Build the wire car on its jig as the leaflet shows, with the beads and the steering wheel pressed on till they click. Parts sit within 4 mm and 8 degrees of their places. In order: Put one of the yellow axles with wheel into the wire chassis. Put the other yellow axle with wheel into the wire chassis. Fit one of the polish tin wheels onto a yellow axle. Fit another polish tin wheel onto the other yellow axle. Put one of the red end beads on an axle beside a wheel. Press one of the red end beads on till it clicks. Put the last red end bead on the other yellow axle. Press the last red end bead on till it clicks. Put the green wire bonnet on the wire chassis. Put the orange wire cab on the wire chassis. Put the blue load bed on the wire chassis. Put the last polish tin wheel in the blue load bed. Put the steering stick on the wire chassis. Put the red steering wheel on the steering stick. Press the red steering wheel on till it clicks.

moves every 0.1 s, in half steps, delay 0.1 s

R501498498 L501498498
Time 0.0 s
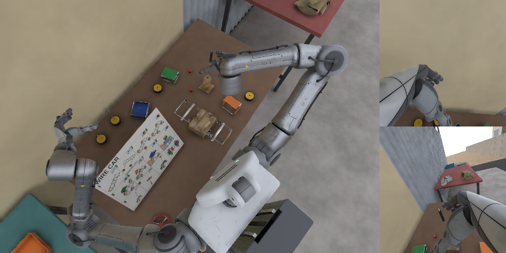C568 R528710413442564550567504574103t509490633i525612635m507613635r489613631e622662378 L402704342539554574589498455104t509510633i525388635m507387635r489387631e402751243

R501494498 L501494498
R501482498e497482500 L501482498e502486501
R502466497e496464499 L502466497e500470500
R502452497e496452499 L502452497e500456500
R502444497e498452499 L501444496e498448503
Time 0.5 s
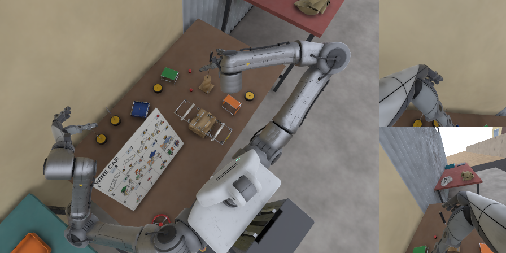C568 R528705413442564550567504574103t509490633i525612635m507613635r489613631e622659378 L402699342539554575589498455104t509510633i525388635m507387635r489387631e402748243

R501444498e498452499 L500444497e499448504
R501452498e496452499 L501452498e500454503
R501454498e496452499 L501456498e502458501
R500454497e496452499 L501454498e500456500
R501454496e496454499 L501454498e500458500
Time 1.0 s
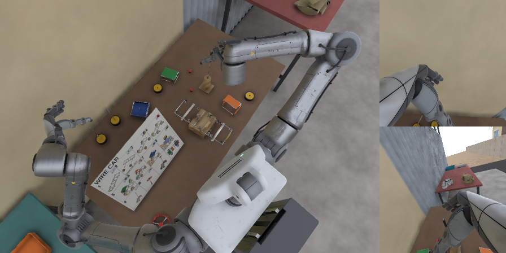C568 R528691413442564550567504574103t509490633i525612635m507613635r489613631e623645377 L402685342539554574589498455104t509510633i525388635m507387635r489387631e401732243

R502460497e494456501 L502460497e502462501
R501460498e496454502 L501460496e503464500
R501466498e493452502 L500466497e505468496
R501478498e494464501 L501480498e504480498
hold
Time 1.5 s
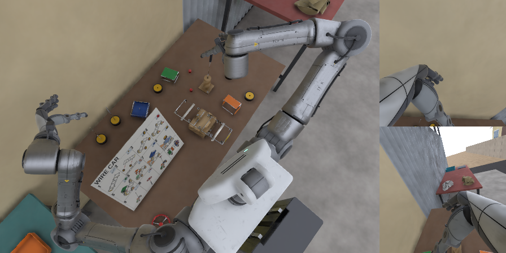C568 R528682413442564550567504574103t509490633i525612635m507613635r489613631e622635378 L402677342539555574589498455104t509510633i525388635m507387635r489387631e402724243

L501498498
hold
hold
hold
L501496496502500501500
L494492495504498505500
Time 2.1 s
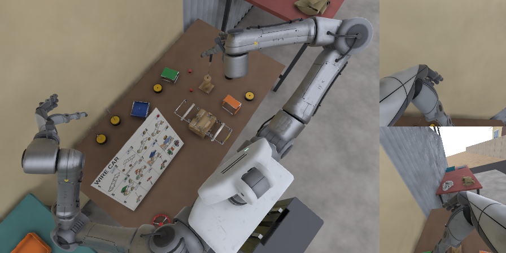C568 R528682413442564550567504574103t509490633i525612635m507613635r489613631e622635378 L402677342538554575589499455104t509510633i525388635m507387635r489387631e402724243

L483488492507496510500
L472480487512494517500e499502479
L463472479516492525500e498502466
L453462472519490535500e499504459
L448452463522488544500e501506456
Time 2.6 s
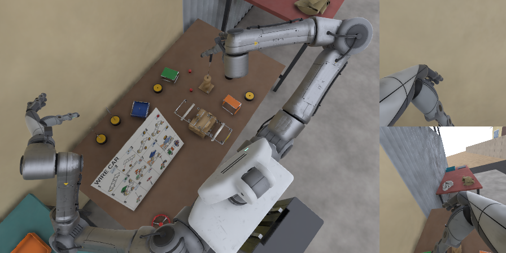C568 R528682413442564550567504574103t509490633i525612635m507613635r489613631e622635378 L393671339524552582590520461104t509510633i525388635m506387635r489387631e401724237

L445444453523484555500e501508446
L450436444525482567500e504506438
R502498497 L458428436521482579500e505504434
L474422428517480590500e507502428
L495422424511478601500e511500423
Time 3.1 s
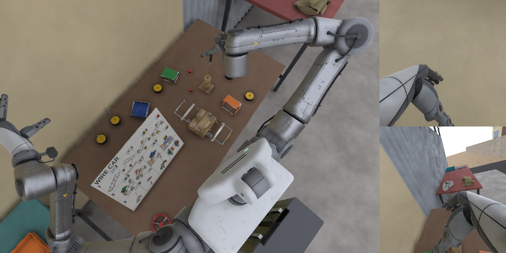C568 R528682413442564550567504574103t509490633i525612635m507613635r489613631e622635378 L380656327488541590569569478104t509510633i525388635m506387635r489387631e402724224

L518424423504478614500e514498418
L544430425495476629500e518492416
L568442426484468644500e521488413
L586454427475458659500
L589466429469450667500
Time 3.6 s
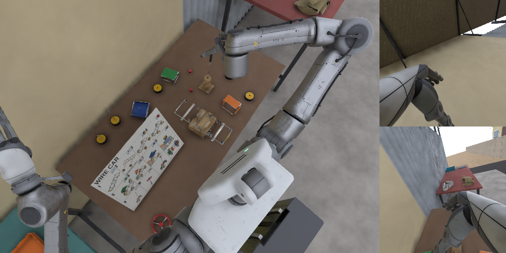C568 R528682413442564550567504574103t509490633i525612635m507613635r489613631e622635378 L390636305437495577460588473104t509510633i525388635m506387635r489387631e407720197

L584476436466442667500
L577484445468440661500
L573492457468442654500
L571500469471446651500e530452435
L571512479469452650500e529446442
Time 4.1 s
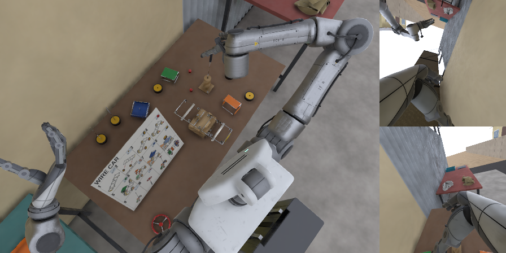C568 R528682413442564550567504574103t509490633i525612635m507613635r489613631e622635378 L409630292454433558429488430104t509510633i525388635m506387635r489387631e413713180

L571524489468458649500e527444448
L565538497467464646500e525442457
L556550502465474639500e523440463
L546560505461482634500e520438470
L535568504460488625500e518438476
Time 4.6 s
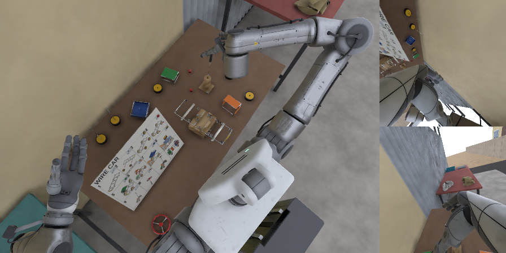C568 R528682413442564550567504574103t509490633i525612635m507613635r489613631e622635378 L429642292532446578529427438104t509510633i525388635m506387635r489387631e422697165

L523570503459494617500e516442479
L512570497458498609500e513448482
L502566494458502599500e512446491
L494560491459504587500e511450488
L490554487462506577500e511454496
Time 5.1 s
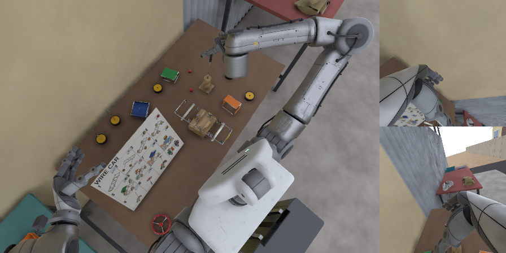C568 R528682413442564550567504574103t509490633i525612635m507613635r489613631e622635378 L431663291549519585584466459104t509510633i525388635m506387635r489387631e426684161

L488546486465506566500e507462498
L485538486469506554500e504468501
L487530488473506545500e503472502
L488520489479504534500e503476502
L492512491486502522500e502482504
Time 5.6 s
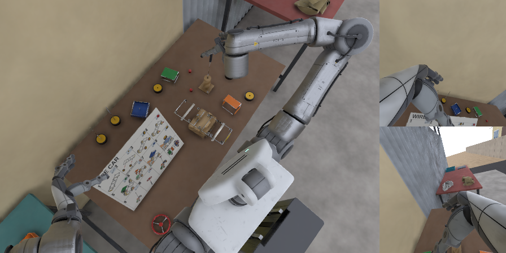C568 R528682413442564550567504574103t509490633i525612635m507613635r489613631e622635378 L427674288535560572591497459104t509510633i525388635m506387635r489387631e427677160

L498506493492502511500e502490501
hold
L501498498499500502500
hold
L503498500
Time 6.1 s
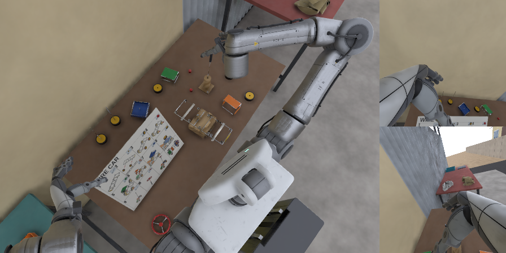C568 R528682413442564550567504574103t509490633i525612635m507613635r489613631e622635378 L426675287532564569591500458104t509510633i525388635m506387635r489387631e427676160

R501500498
R498504493497496498500
R489514484491484496500
R479526471483470492500e516530515
R471534458478456489500e524546521
R467534445474442488500e531558521
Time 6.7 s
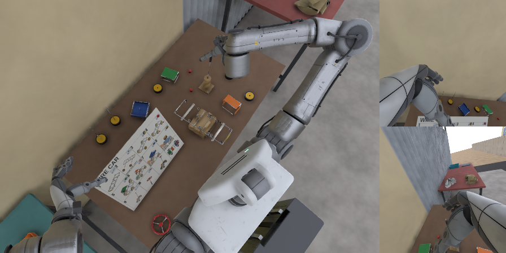C568 R524686408439570536557507582103t509490633i525612635m507613635r489613631e624639380 L426675287532564570591500458104t509510633i525388635m506387635r489387631e427676160

R466524432476430492500e541570516
R470506424480424500500
R478488426490422507500
R487468435498426516500e559576492
R498454446507434523500e558574484
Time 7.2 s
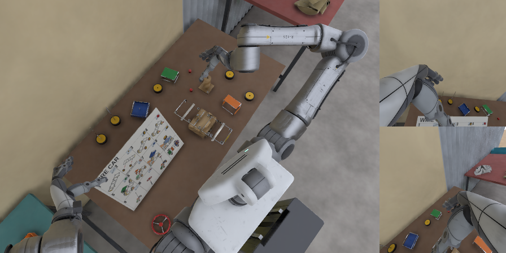C568 R516689389435575486500519598103t509490633i525612635m506613635r489613631e636656382 L426675287532564570591500458104t509510633i525388635m506387635r489387631e427676160

R507446460513444525500e555562477
R513446470516456525500e548554476
R513454482517470521500e537536478
R511466488514480515500e525526484
R506480495507490510500e516514489
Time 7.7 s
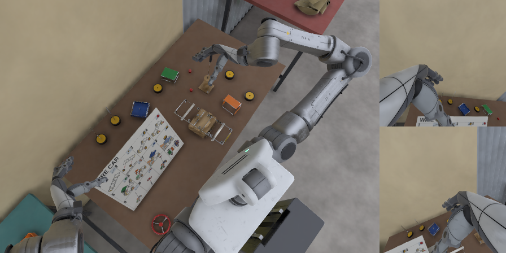C568 R517677380432566468460503591103t509490633i525612635m506613635r489613631e646668377 L426675287532564570591500458104t509510633i525388635m506387635r489387631e427676160

hold
hold
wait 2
R502498497
R504498495
hold
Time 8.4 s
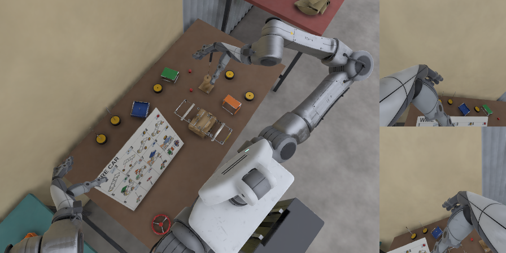C568 R518675380431564467457500590103t509490633i525612635m506613635r489613631e647669376 L426675287532564570591500458104t509510633i525388635m506387635r489387631e427676160

hold
hold
hold
Le488518506
Le479530514
R501498498 Le475534519
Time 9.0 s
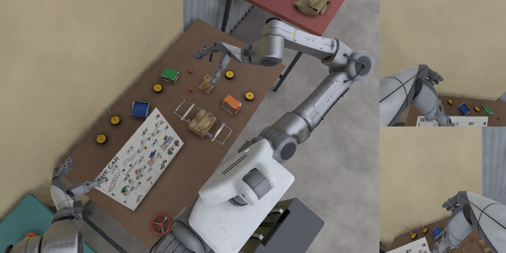C568 R518675380431564467457500590103t509490633i525612635m506613635r489613631e647669376 L426675287532564570591500458104t509510633i525388635m506387635r489387631e425679162

Le476532522
Le476534522
Le473538525
Le470544530
Le469542537
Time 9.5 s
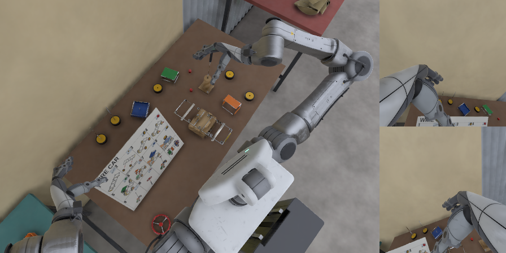C568 R518675380431564467457500590103t509490633i525612635m506613635r489613631e647669376 L426675287532564570591500458104t509510633i525388635m506387635r489387631e419689168

hold
hold
hold
hold
hold
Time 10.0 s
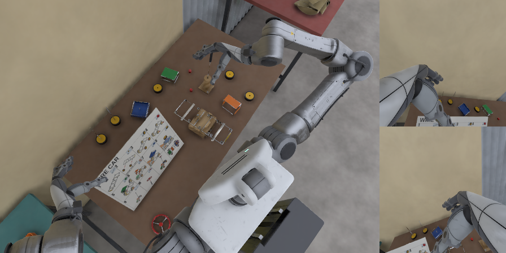C568 R518675380431564467457500590103t509490633i525612635m506613635r489613631e647669376 L426675287532564570591500459104t509510633i525388635m506387635r489387631e416692171

L499512527497502498500t500499500i500501500m500501500r500501500
L499524554492504494500t501495501i500505501m500505500r500505500
L500526566490506493500t501492500i500508500m500508500r500508500e495406516
L500524560492504494500t501491500i500509500m500510500r500510500e493416522
L497522553494504495500t502491500i500509500m500510500r500510500e476458542
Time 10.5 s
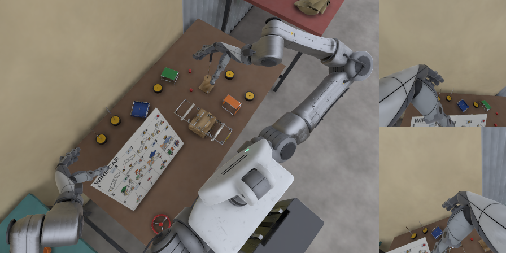C568 R518675380431564467457500590103t509490633i525612635m506613635r489613631e647669376 L426681299537567564589493455089t510501634i525397635m506396635r489395631e415675174

L495526559492504494500t502490500i500509500m500511500r500510500e445512576
L495536579489506492500t502490500i500510500m500511500r500510500e421552621
L497542596487506490500t502489500i500511500m500511500r500511500
L504548604484508491500t502489500i500511500m500510500r500511500
L513550598484508491500t502489500i500511500m500510500r500511500
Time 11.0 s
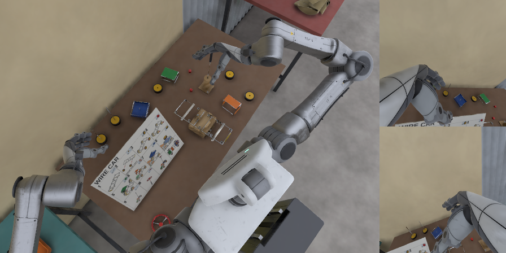C568 R518675380431564467457500590103t509490633i525612635m506613635r489613631e647669376 L425689316545570556586483452059t512487634i525412636m506412635r489411631e402682195

L525556592484508491500t500497500i500502500m500501500r500506500
L536560582486508489500t501482497i499510498m500506499r500504500
L544564574486508489500t500501500i500503500m500503500
L550568566484506491500t500501501m500504500r500502500
L558570559484506491500t500492499i500505500m500503500
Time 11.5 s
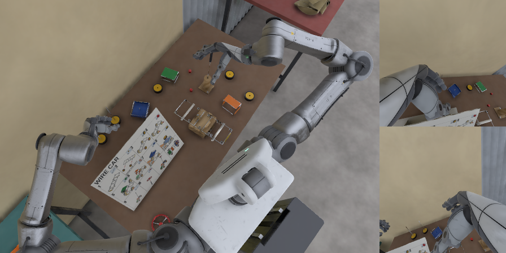C568 R518675380431564467457500590103t509490633i525612635m506613635r489613631e648669376 L433705338556572541580467449037t514475633i524422635m506421635r489420631e394692227

L562570557486508489500t500501500i500499500m500501500
L563570556486508489500t500502500i500498500
L558564549487508490500t499506501
L549554542489506492500
L535538529492504494500
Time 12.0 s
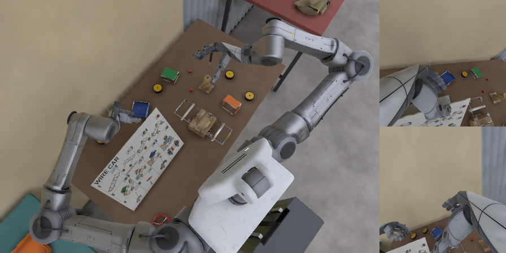C568 R518675380431564467457500590103t509490633i525612635m506613635r489613631e648669376 L448723353565571527572453449039t514477634i525421635m506422635r489421631e397701250

L518518513
L506504499
hold
hold
hold
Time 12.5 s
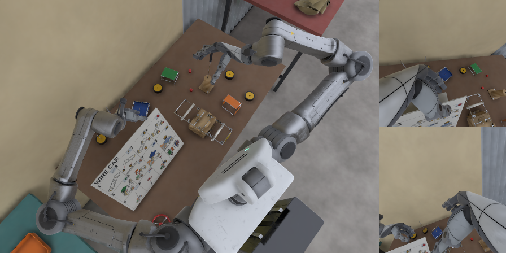C568 R518675380431564467457500590103t509490633i525612635m506613635r489613631e648669376 L452727355567570525571451449039t514477634i525421635m506422635r489421631e398704256

hold
L500496497
hold
hold
hold
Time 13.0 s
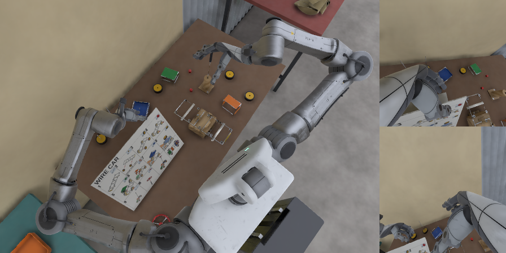C568 R518675380431564467457500590103t509490633i525612635m506613635r489613631e648669376 L452726355567570525571451449039t514477634i525421635m506422635r489421631e398704256

L507514490
L514530485
L519540482
L518540483
L516534485
L511526488
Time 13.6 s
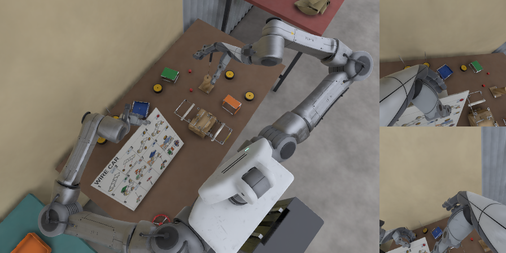C568 R518675380431564467457500590103t509490633i525612635m506613635r489613631e648669376 L455734353567570525571451449039t514477634i525421635m506422635r489421631e399708254

L506514492
L504504495
hold
hold
Lt500498500i500501500m500501500r500502500
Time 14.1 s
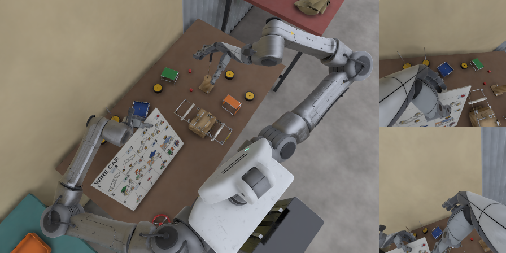C568 R518675380431564467457500590103t509490633i525612635m506613635r489613631e648669376 L457737352567570525571451449039t514477634i525421635m506422635r489421631e399710253

Lt501495500i500505500m500505500r500505500
Lt501495500r500505500
Lt501496500i500505500m500505500r500505500
Lt501496500i500505500m500505500r500505500
Li500505500m500505500r500505500
Lt501496500i500505500m500505500r500505500
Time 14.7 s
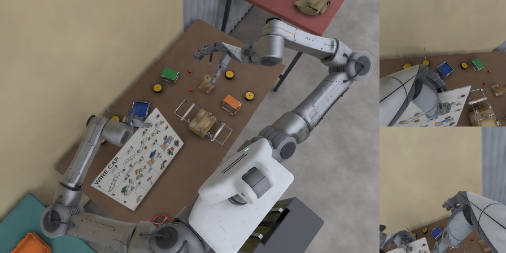C568 R518675380431564467457500590103t509490633i525612635m506613635r489613631e648669376 L457737352567570525571451449025t515470634i525429635m506430635r489429631e399710253

Lt501496500i500505500m500505500r500505500
Li500505500m500505500r500505500
Lt501496500i500505500m500505500r500505500
Lt501496500i500505500m500505500r500505500
Lt501496500i500505500m500505500r500505500
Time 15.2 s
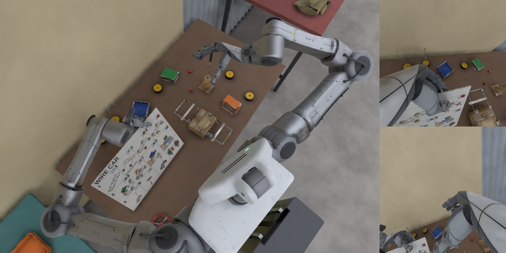C568 R518675380431564467457500590103t509490633i525612635m506613635r489613631e648669376 L457737352567570525571451449011t516465634i525437636m506438635r489437631e399710253

Lt501496500i500506500m501500500r500505500
Lt501496501i500506500m500499500r500505500
Lt501496501
Lt501495500i500500499
Lt501494498i499505498m500502499r500502499
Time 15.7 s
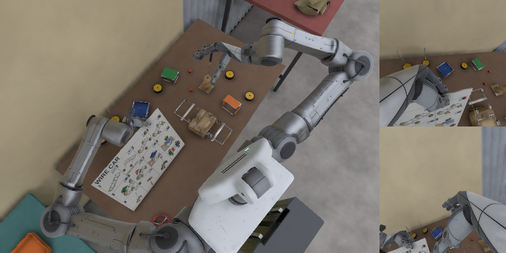C568 R518675380431564467457500590103t509490633i525612635m506613635r489613631e648669376 L457737352567570525571451449003t517460635i525443636m506439636r489443632e399710253

Lt502484494i498511496m500505498r500504498
Lt503474488i497517493m500508496r500505498
Lt503473487i496517492m500507497r500505498
Lt503472488i494517493
Lt503472488i494517493r500505498
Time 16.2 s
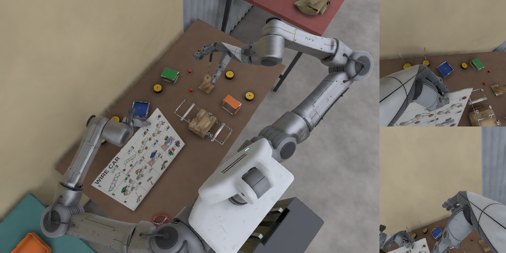C568 R518675380431564467457500590103t509490633i525612635m506613635r489613631e648669376 L457738352567570525571451450000t517458634i525444636m507443634r489444632e399710253

Lt503473487
Lt503472487i503519492
Lt502472488
L496498495t502473488i501518492
L482498481t502473488
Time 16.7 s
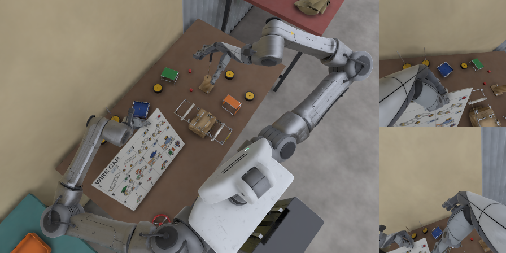C568 R518675380431564467457500590103t509490633i525612635m506613635r489613631e648669376 L457738352567570525571451449000t517458634i523444636m507443634r489444632e399710252

L463498467t502472488i497516493
L451498455t502472487i493515493r500505498
L446496452500500500500t502472487
L446498452t502471487
L446498452t503471487i491515493
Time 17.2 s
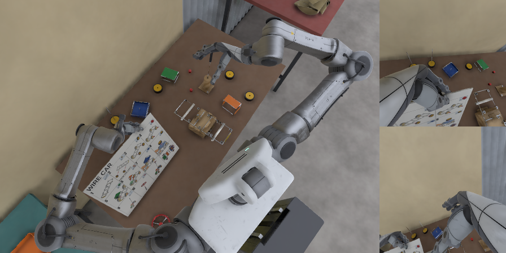C568 R518675380431564467457500590103t509490633i525612635m506613635r489613631e648669376 L446737343566570525571451450000t517458634i530446636m507444634r488444632e397708238

L446498452t503472487i491516493
L446498452t503472487
L446498452t503472487i491517492
L446498452t503471487m499503499
L450496457t503471487
